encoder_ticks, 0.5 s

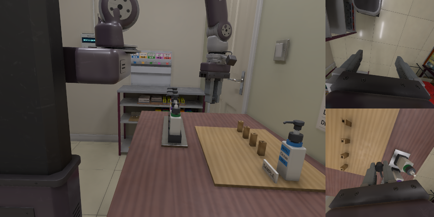R joints 75 30 18 118 -8 17 -92, 136 -497 172, -5 2 -100, -43 90 3, 22. L joints 9 24 11 105 0 40 -8, 442 245 273, 0 0 -100, 0 100 0, 94. Torso joints 845. Base. Camera -554 -312 310, 97 -2 -25, -1 -100 4
2898,2387,2249,3386,1955,2238,998,22,2145,2325,2174,3240,2047,2502,1952,94,845,0,0,2048

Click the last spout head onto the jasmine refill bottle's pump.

2797,2273,2250,3589,1936,2196,551,0,2146,2311,2195,3226,2048,2509,1950,94,843,0,0,2048
